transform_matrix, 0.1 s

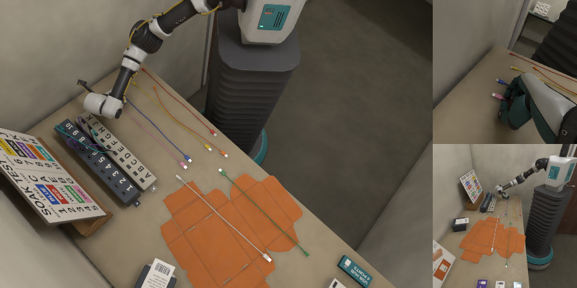R 103 -606 815, -23 -23 -94, -70 71 0, 3, tips 18 35 106, 18 61 107, 6 44 74, -10 40 67, -21 39 60. Base. Camera 848 -297 2041, -40 11 -91, 3 99 11
matrix: -0.671 -0.705 -0.232 0.103 -0.666 0.710 -0.231 -0.606 0.327 0.000 -0.945 0.815; gripper: 0.003; thumb: 0.018 0.035 0.106; index: 0.018 0.061 0.107; middle: 0.006 0.044 0.074; ring: -0.010 0.040 0.067; little: -0.021 0.039 0.060
base: 0.000 0.000 0.000

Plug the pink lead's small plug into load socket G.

matrix: -0.671 -0.704 -0.231 0.102 -0.666 0.710 -0.227 -0.606 0.324 0.001 -0.946 0.812; gripper: 0.000; thumb: 0.017 0.038 0.107; index: 0.018 0.057 0.108; middle: 0.006 0.043 0.075
